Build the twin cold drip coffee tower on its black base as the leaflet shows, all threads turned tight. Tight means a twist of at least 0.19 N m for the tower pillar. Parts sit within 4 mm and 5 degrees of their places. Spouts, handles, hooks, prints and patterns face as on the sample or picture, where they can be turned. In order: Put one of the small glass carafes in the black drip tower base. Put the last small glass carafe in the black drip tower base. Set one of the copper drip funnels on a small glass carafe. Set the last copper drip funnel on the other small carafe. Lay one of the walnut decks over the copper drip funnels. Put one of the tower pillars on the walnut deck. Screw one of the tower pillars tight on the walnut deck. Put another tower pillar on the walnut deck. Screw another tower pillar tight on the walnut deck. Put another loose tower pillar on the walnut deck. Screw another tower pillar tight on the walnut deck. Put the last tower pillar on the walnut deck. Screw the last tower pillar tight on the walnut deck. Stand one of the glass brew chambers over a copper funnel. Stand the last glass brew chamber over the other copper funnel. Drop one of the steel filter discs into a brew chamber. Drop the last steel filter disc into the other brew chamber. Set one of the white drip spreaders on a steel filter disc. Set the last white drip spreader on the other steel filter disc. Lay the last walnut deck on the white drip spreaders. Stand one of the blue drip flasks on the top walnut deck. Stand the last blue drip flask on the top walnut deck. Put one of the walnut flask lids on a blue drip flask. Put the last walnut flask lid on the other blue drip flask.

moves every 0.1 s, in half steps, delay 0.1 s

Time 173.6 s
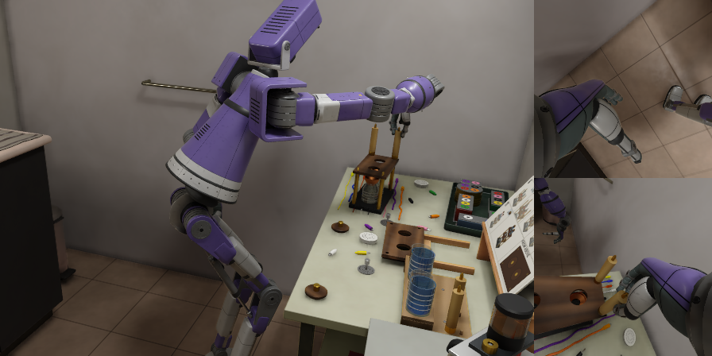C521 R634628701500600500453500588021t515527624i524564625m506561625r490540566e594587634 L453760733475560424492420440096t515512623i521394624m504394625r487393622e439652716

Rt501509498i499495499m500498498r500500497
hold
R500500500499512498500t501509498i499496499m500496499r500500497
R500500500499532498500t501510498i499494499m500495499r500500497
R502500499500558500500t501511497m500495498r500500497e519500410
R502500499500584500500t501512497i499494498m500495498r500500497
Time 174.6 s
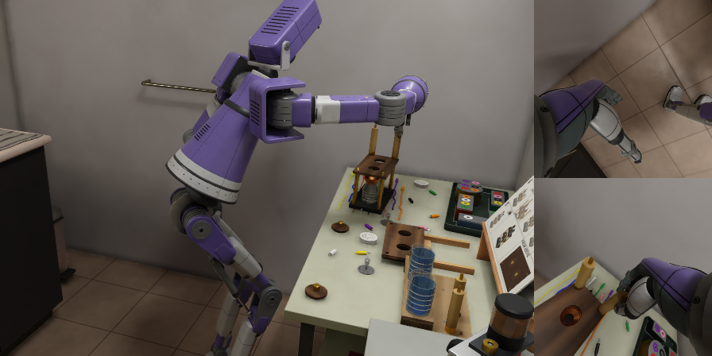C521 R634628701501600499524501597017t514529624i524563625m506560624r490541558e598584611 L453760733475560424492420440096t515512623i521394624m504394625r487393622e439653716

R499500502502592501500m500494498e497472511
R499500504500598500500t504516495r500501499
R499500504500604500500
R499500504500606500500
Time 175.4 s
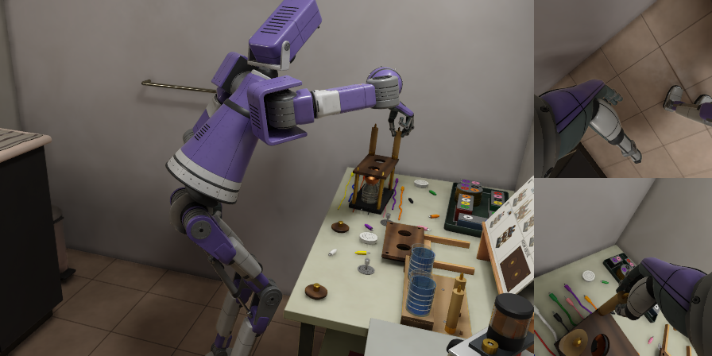C521 R634628700500600501600500491017t512528624i524561625m506559624r490542556e594575628 L453760733475560424492420440096t515512623i521394624m504394625r487393622e439653716

R500500506500566500500
R500500506500540500500t508518495
hold
hold
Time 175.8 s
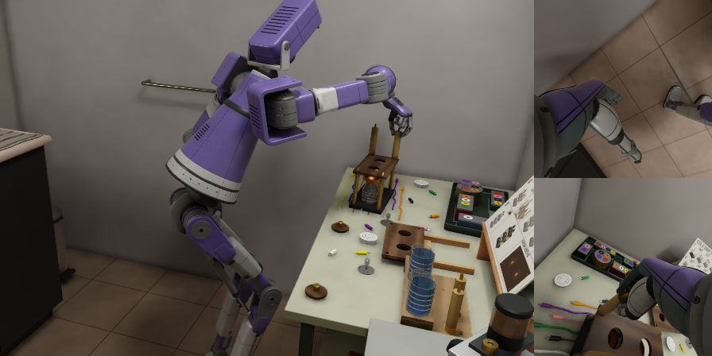C521 R634628700501600500585499447017t512529624i523561625m506560625r490543556e590576642 L453760733475560424492420440096t515512623i521394624m504394625r487393622e439653716

hold
R502500506501496502500t505510498i499496499m500496499
R502500506501490502500t500501500i500499500m500499500
R502500506501474502500t500499500i500501500m500501500
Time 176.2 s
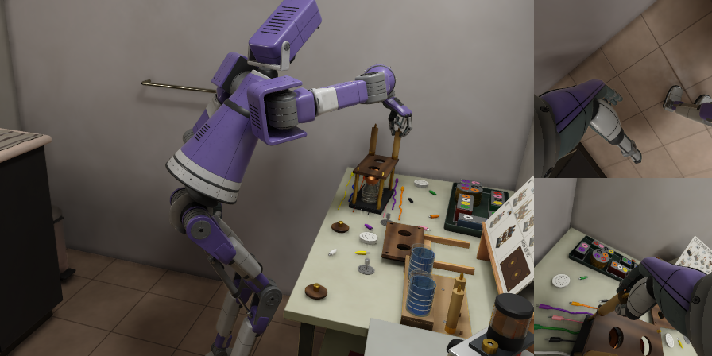C521 R634628700501600500584499445017t512529624i523561625m506560625r490543556e589576643 L453760733475560424492420440096t515512623i521394624m504394625r487393622e439653716

R502500506501454502500t500499500i500502500m500502500e516486458
R501500502501428502500t501499500i500503500m500501500
R498500499501408502500t501498500i500503500m500502499
R498500499501396502500t502495500i500506500m500508499r500499503e525500402
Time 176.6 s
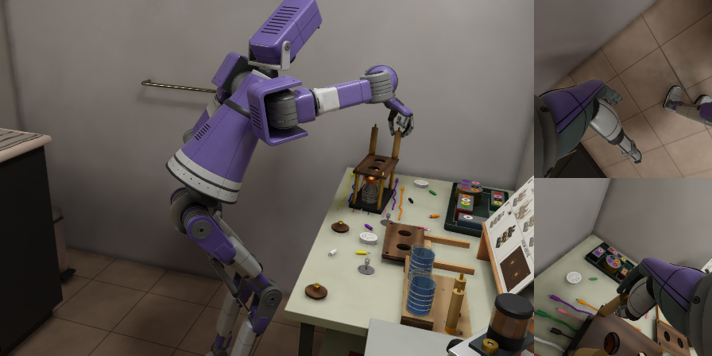C521 R634628701500600500594499466022t511526624i523563625m506563626r490543556e592574634 L453760733475559424492420440096t515512623i521394624m504394625r487393622e439653716

R500500500501396502500t502495500i500506500r500499505
R500500500500396500500t502499500r500499505
R499502498500394500500r500499505e510526431
R499500498501398502500t501502500r500499505
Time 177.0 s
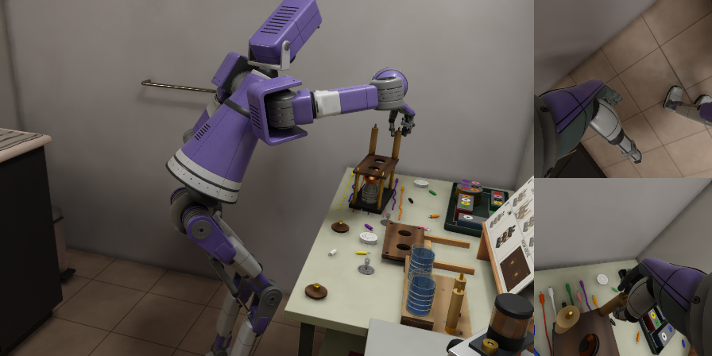C521 R634628701500600499589500545034t514521624i523570625m506571625r490542561e596576616 L453760733475560424492420440096t515512623i521394624m504394625r487393622e439652716

R502498499501404502500r500499504
R502498501502406501500
R502502499502406501500e503538518
R502502499500402500500
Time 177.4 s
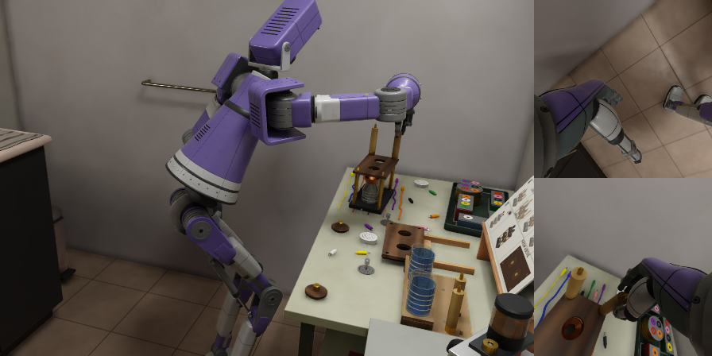C521 R634628701500600499540501592033t514523624i523570625m506571625r490541566e598583610 L453760733475560424492420440096t515512623i521394624m504394625r487393622e439653716

R502500501500402500500
R499504502500410500500
R498500501502426499500
R499500498499450498500
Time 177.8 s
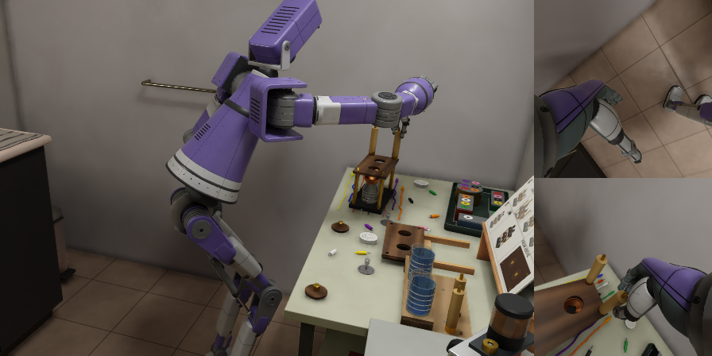C521 R634628701499600500474500597033t514523624i523570625m506571625r490540566e597588623 L453760733475560424492420440096t515512623i521394624m504394625r487393622e439653716

R499500498499478498500
hold
hold
hold
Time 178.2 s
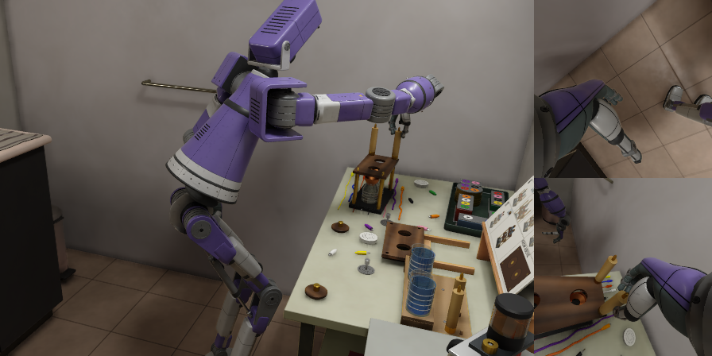C521 R634628701500600501453499588033t514523624i523570625m506571625r490540566e594587633 L453760733475560424492420440096t515512623i521394624m504394625r487393622e439653716

Rt501504500i500496500m500496500
hold
Rt500504500i500496500
Rt500504500i500496500m500496500
